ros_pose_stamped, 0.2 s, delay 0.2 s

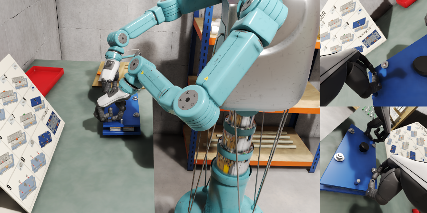R 515 15 55, 0 0 -100, 23 97 0, 2, tips 17 33 107, 19 55 107, 7 45 63. L 473 206 53, 0 0 -100, -93 -37 0, 3, tips 18 -34 107, 18 -58 108, 7 -45 63. Base. Camera 233 1105 635, 7 -87 -49, -99 -11 5
right_pose: {position: {x: 0.5151, y: 0.0152, z: 0.0554}, orientation: {x: 0.114, y: 0.993, z: 0.001, w: 0.001}}
right_gripper: {position: 0.0018}
right_thumb: {thumb_x: 0.0174, thumb_y: 0.0332, thumb_z: 0.1074}
right_index: {index_x: 0.0188, index_y: 0.0551, index_z: 0.1072}
right_middle: {middle_x: 0.0068, middle_y: 0.0450, middle_z: 0.0627}
left_pose: {position: {x: 0.4728, y: 0.2061, z: 0.0533}, orientation: {x: -0.829, y: 0.560, z: -0.001, w: 0.001}}
left_gripper: {position: 0.0027}
left_thumb: {thumb_x: 0.0179, thumb_y: -0.0335, thumb_z: 0.1065}
left_index: {index_x: 0.0183, index_y: -0.0578, index_z: 0.1085}
left_middle: {middle_x: 0.0067, middle_y: -0.0447, middle_z: 0.0629}
base: {forward: 0.0000, left: 0.0000, turn_left: 0.000}

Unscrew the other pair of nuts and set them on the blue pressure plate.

right_pose: {position: {x: 0.5150, y: 0.0151, z: 0.0531}, orientation: {x: 0.114, y: 0.993, z: 0.000, w: 0.001}}
right_gripper: {position: 0.0092}
right_thumb: {thumb_x: 0.0174, thumb_y: 0.0268, thumb_z: 0.1070}
right_index: {index_x: 0.0185, index_y: 0.0631, index_z: 0.1071}
right_middle: {middle_x: 0.0068, middle_y: 0.0445, middle_z: 0.0647}
left_pose: {position: {x: 0.4731, y: 0.2063, z: 0.0532}, orientation: {x: -0.828, y: 0.561, z: -0.001, w: 0.000}}
left_gripper: {position: 0.0089}
left_thumb: {thumb_x: 0.0180, thumb_y: -0.0283, thumb_z: 0.1064}
left_index: {index_x: 0.0173, index_y: -0.0636, index_z: 0.1079}
left_middle: {middle_x: 0.0067, middle_y: -0.0442, middle_z: 0.0649}
base: {forward: -0.0002, left: 0.0000, turn_left: 0.000}
